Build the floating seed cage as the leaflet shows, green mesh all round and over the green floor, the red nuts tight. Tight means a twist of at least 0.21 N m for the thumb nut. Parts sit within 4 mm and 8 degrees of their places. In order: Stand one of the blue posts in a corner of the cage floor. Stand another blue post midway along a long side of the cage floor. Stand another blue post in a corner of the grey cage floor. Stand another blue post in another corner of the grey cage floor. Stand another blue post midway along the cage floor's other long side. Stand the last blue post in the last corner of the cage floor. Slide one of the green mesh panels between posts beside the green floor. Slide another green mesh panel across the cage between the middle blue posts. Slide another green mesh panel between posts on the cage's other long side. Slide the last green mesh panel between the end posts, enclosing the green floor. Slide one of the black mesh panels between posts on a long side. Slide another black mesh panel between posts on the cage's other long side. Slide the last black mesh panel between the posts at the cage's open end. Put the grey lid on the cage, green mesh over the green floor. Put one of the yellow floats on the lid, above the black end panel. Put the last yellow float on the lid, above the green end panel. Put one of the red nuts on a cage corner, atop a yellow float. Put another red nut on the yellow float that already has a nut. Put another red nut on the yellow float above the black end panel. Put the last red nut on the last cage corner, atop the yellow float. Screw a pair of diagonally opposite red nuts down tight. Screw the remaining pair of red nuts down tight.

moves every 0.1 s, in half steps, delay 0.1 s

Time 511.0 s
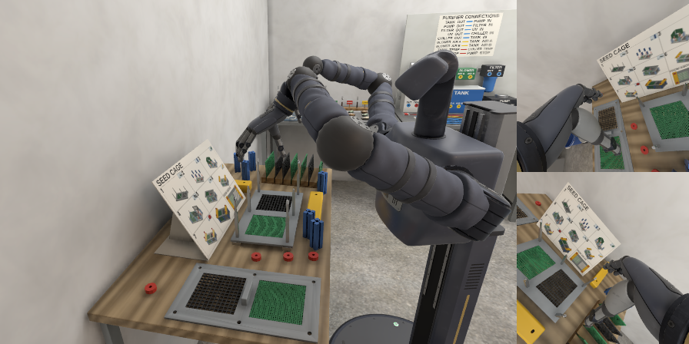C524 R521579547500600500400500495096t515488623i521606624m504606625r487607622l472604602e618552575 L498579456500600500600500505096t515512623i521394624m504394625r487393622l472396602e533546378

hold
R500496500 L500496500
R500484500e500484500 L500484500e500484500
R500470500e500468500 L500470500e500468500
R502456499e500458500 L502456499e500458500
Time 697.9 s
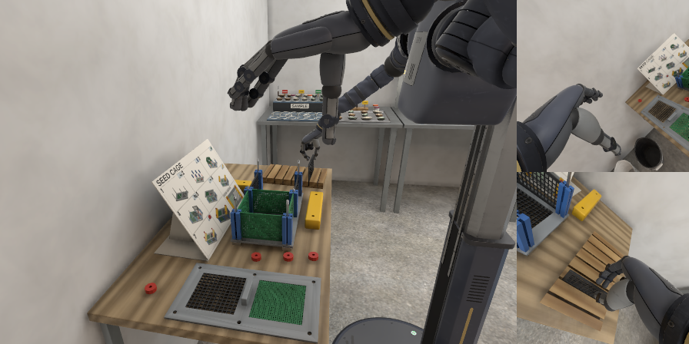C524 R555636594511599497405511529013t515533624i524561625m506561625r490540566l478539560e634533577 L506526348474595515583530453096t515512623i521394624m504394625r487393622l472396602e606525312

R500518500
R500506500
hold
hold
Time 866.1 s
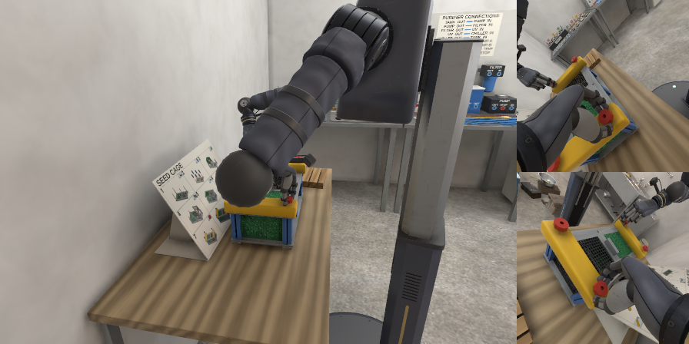C524 R494619558500600500527500404026t515525624i524567625m506566626r490540566l479539559e557548570 L517619465500600500462500408028t516476624i524433625m506433625r490460566l479461560e490556367

Rt501517496i499494498m500492497r500500498l500501499 Lt500491498i499504499m500504498r500500499l500500499
Rt503531489i498487495m500486494r500500497l500500497 Lt502477493i498509497m499510496r500500497l500500498
Rt504536485i498483494m499483492r500500497 Lt504465487i497515495m499515493l501500497
Rt503532487i498485495r500500497l501500497 Lt504466486i498515494m499515493r500500497
Rt502526491i498487496m500485494r500500497 Lt504466486i498517494m499517492r500500497l501499497
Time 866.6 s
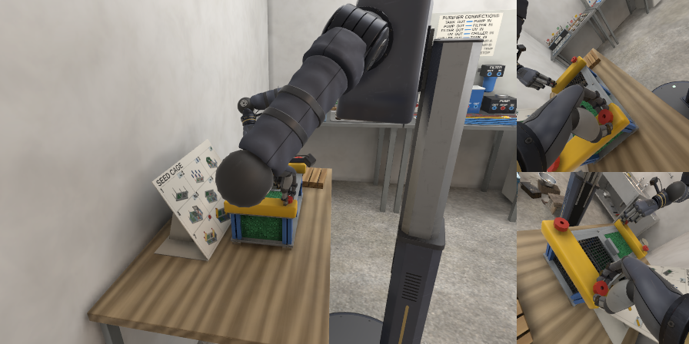C524 R494619558500600500527500404022t516528624i524565625m506565625r490540563l479539557e557549570 L517619465500600500462500408023t515473624i523435625m506435625r490460564l479461558e490556367

Rt502529489i497485495m500484493r500500497l501501498 Lt503466486r500500497
Rt503533487i497484495m500482493r500500497l500500498 Lr500500497l500500498
R500502500500502500500t503534485i497483494m499482492l500500498 L499500503500502500500r500500497l500500498
R500502500500530500500r500501497l500501498 L501500502500526500500
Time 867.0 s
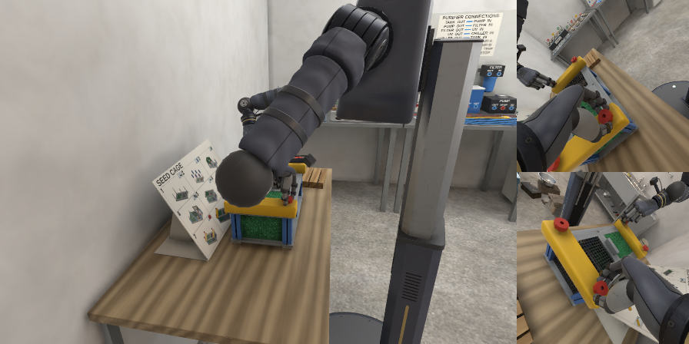C524 R494619558500600500527500404022t516528624i524565625m506565625r490540560l479540554e557549570 L517619465500600500462500408022t516473624i524436625m504436625r491460560l479460555e490556367

R500502500500568500500 L501502502500560500500m501516493r500499498l500499498
R498502501498588501500l500501499 L501502502500578500500
R498502501498592501500r499501499l500501499e588508526 L501502502500580500500
R496502502501592502500 L501502502499580498500t498466486r499499499l500499499
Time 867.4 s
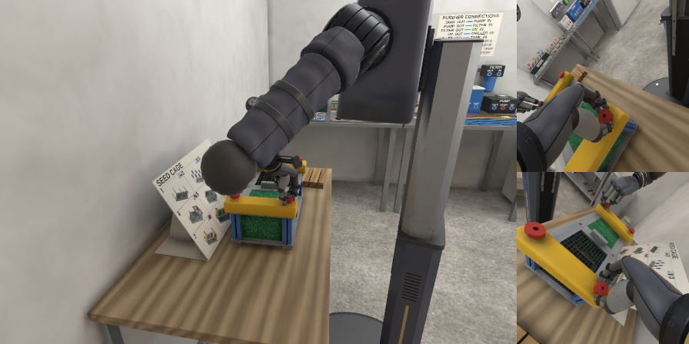C524 R494619557500600500486500401021t513528624i524564625m505565625r490541557l479541552e568551574 L517619465499600501431500428022t519473624i524436625m505437624r491459558l479460552e483553375

R496502502501592502500 L500502500497582499500
R497504504501592502500t508534486m500481492r500501499 L500502500500580500500
R496504505500588500500t511535486i498486495e561504504 L500502500500578500500t495466486m500514494r500499499l500499499
R496504505500586500500e553528486 L499502498498576501500
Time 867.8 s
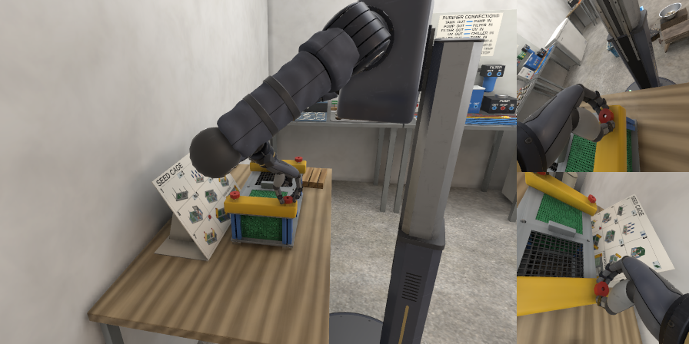C524 R494619557500600500427500432021t509528623i524562624m506566625r490542557l478541551e586551578 L517619466500600501402500479021t522472624i524435625m505438624r490459557l478459551e476552390

R497504506500588500500t514535485m498480491e551556460 L499502498498576501500t492466486m500513494r500499499
R497502508500572500500 L499502498500560500500
R498502510503538501500t519535485i497489496m497479491 L498502496500532500500t489466486i498518494
R498502510502514499500 Lt486467486m501511495r500499500
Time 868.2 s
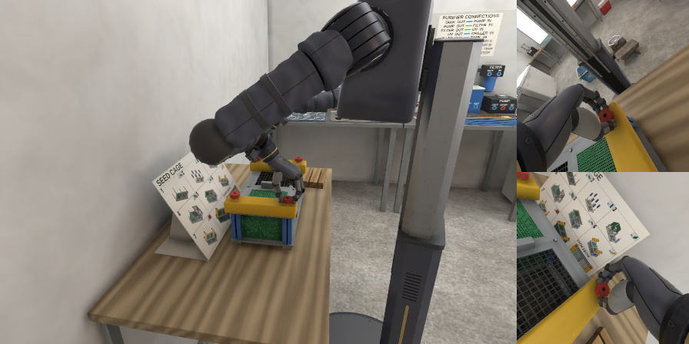C524 R494619556500600499402499482020t505529623i525560624m509567625r490543556l478541551e595559573 L517619466500600501405500530020t526472624i523435625m505440624r490458556l478458551e473551404

R498502510502506499500t521535485m496478491 L496502497t484467486
hold
Rt521536484i496488495 Lt483467485
Rt521535484i495486494m501481492
